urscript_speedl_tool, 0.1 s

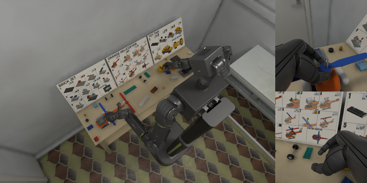R 261 1254 869, -55 77 -31, -50 -1 86, 12, tips 13 22 105, 13 57 106, 5 36 62, -9 34 55, -18 33 50. L -206 1289 465, -41 77 49, 79 3 61, 11, tips 12 -22 104, 13 -54 105, 5 -37 53, -9 -36 47, -18 -35 43. Base. Camera 1404, 2 89 46, 100 -2 0

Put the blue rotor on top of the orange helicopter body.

speedl(in_tool([0.000, 0.000, 0.000, 0.00, 0.00, 0.00]), a=5) # right
rq_move(216) # right
set_thumb([0.000, 0.000, 0.000]) # right
set_index([0.000, 0.000, 0.000]) # right
set_middle([0.000, 0.000, 0.000]) # right
set_ring([0.000, 0.000, 0.000]) # right
set_little([0.000, 0.000, 0.000]) # right
speedl(in_tool([-0.014, 0.001, 0.011, 0.00, 0.00, 0.00]), a=5) # left
rq_move(255) # left
set_thumb([0.000, 0.000, 0.000]) # left
set_index([0.000, 0.000, 0.000]) # left
set_middle([0.000, 0.000, 0.000]) # left
set_ring([0.000, 0.000, 0.000]) # left
set_little([0.000, 0.000, 0.000]) # left
set_base([0.000, 0.000, 0.00])
